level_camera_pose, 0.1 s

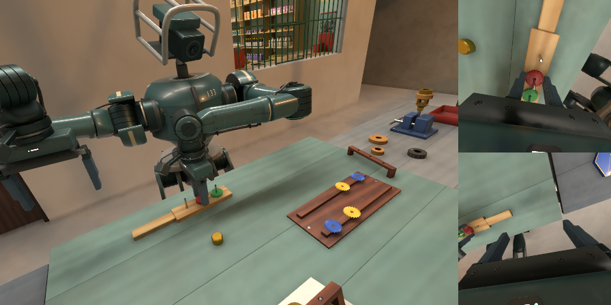R -357 250 357, 0 100 -1, -91 0 -42, 110. L -114 385 482, 1 100 0, -54 0 84, 35. Base. Camera 415, -4 47 88, 100 10 0
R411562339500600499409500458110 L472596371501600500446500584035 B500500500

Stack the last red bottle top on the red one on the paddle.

L472596371501600500446500584048
